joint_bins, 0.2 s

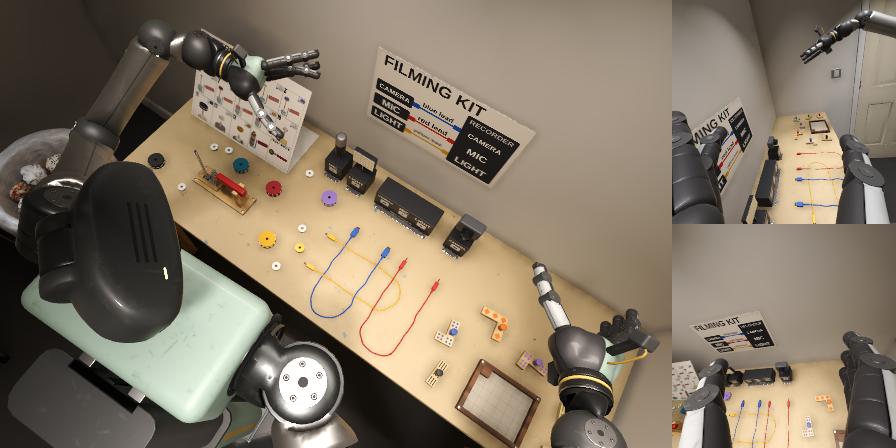R joints 87 133 -58 128 -41 20 -154, 399 -536 600, 92 9 -39, 2 -98 -20, 126, tips 0 -75 145, 23 74 147, 0 74 147, -23 74 147. L joints 43 43 -15 109 -65 31 138, 520 74 532, 5 -99 -9, -97 -2 -25, 126, tips 0 75 145, 23 -102 129, 0 -73 147, -23 -102 129. Torso joints 858. Base. Camera 64 -264 1217, 36 17 -92, 52 -86 4

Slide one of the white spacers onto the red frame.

128 128 129 128 128 128 128 255 128 128 128 128 128 128 128 128 128 128 128 128 145 134 102 120 112 139 114 238 128 123 128 128 128 128 128 133 128 128 128 128 127 128 128 128
